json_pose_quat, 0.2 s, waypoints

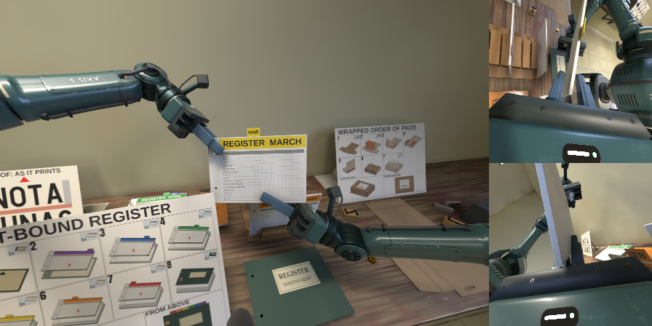R 388 -56 231, 29 88 39, 90 -11 -42, 5. L 446 48 327, -37 -71 -60, -90 11 42, 24. Base. Camera 119 -2 495, 84 -2 -54, -2 -100 0
{"right": {"position": [0.388, -0.056, 0.231], "rotation": [0.635, -0.511, -0.210, -0.540], "gripper": 0.005}, "left": {"position": [0.446, 0.048, 0.327], "rotation": [0.433, 0.657, -0.605, 0.120], "gripper": 0.024}, "base": [0.000, 0.000, 0.000]}

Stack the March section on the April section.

{"right": {"rotation": [0.635, -0.510, -0.210, -0.541], "gripper": 0.000}, "left": {"position": [0.452, 0.048, 0.341]}}
